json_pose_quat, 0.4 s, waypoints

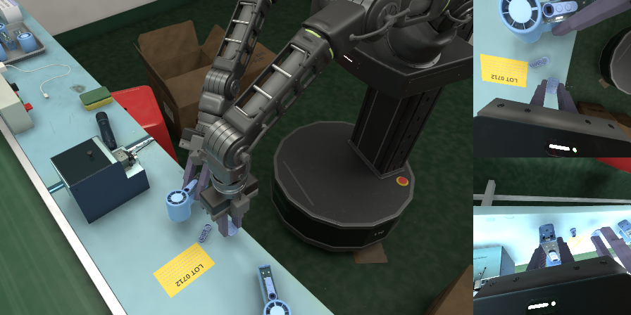R 704 242 48, 49 47 -73, -62 78 9, 26. L 655 360 46, 0 0 -100, -97 -26 0, 25. Camera 808 761 746, -26 -62 -74, -92 38 0
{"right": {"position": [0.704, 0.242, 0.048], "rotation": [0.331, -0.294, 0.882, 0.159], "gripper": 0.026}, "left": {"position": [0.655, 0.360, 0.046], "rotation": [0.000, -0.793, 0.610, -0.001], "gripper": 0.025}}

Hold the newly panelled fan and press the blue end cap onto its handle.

{"right": {"position": [0.686, 0.267, 0.094], "rotation": [0.341, -0.261, 0.851, 0.302], "gripper": 0.000}, "left": {"position": [0.656, 0.355, 0.087], "rotation": [-0.001, -0.747, 0.665, -0.001], "gripper": 0.000}}
